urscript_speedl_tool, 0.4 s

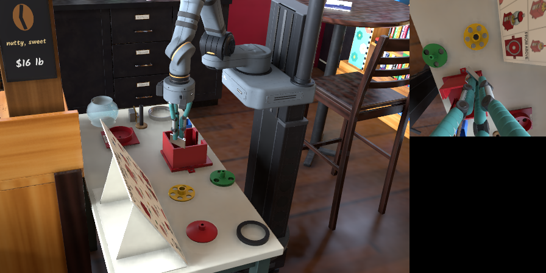R -48 750 1289, 0 100 0, -60 0 -80, 8. Camera 920, 3 50 86, 100 -6 0

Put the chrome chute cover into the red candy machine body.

speedl(in_tool([0.016, -0.195, 0.016, -0.01, 0.00, 0.86]), a=5)
rq_move(254)
